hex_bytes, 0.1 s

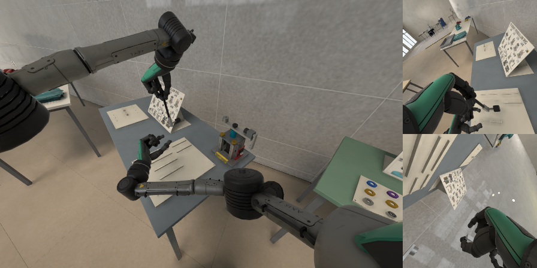R -150 371 432, 68 -17 71, -72 3 69, 21, tips 15 21 124, 15 72 126, 7 44 74, -10 40 66, -22 39 59. L -134 198 478, 7 99 15, 90 0 -43, 0, tips 16 -43 123, 24 -55 125, 6 -51 124, -10 -43 56, -22 -42 51. Base. Head -12 34. Camera 1373, 1 62 79, 100 -1 0

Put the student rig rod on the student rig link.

7EC82F8128197177F0C6F800800800800800800800800800800800800800800800800800800800800800FFF800800800800800800800800800800800800800800800800800800800800
